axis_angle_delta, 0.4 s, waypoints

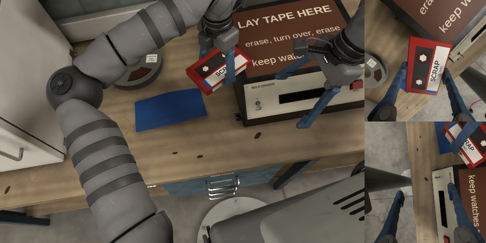R 319 -132 212, 3 35 -94, 99 -10 -1, 124. L 493 -4 185, 0 0 -100, -94 -34 0, 96. Camera 85 154 781, 43 -3 -90, -29 -95 -11

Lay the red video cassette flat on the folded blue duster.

right position: 0.0 0.0 0.0; rotation: -1.00 0.07 0.05 0.1
left position: 1.5 15.1 -8.8; rotation: 0.02 0.00 -1.00 22.6; gripper: 8.6
